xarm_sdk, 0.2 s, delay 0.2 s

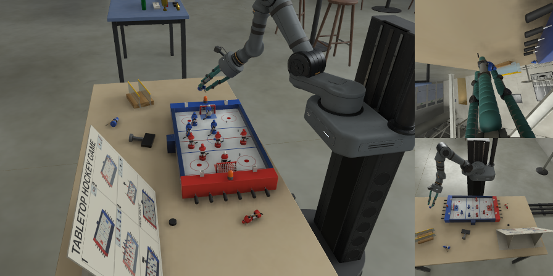R 447 -485 71, 62 -38 -69, 7 89 -44, 35. Base. Camera 732 943 739, -17 -82 -55, -98 20 1
arm.set_servo_cartesian([446.8, -485.3, 71.1, -147.2, 35.4, -163.7])
arm.set_gripper_position(230)
base.move(0.0, 0.0, 0.0)

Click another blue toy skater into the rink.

arm.set_servo_cartesian([449.2, -476.7, 72.1, -163.5, 39.3, -183.1])
arm.set_gripper_position(193)
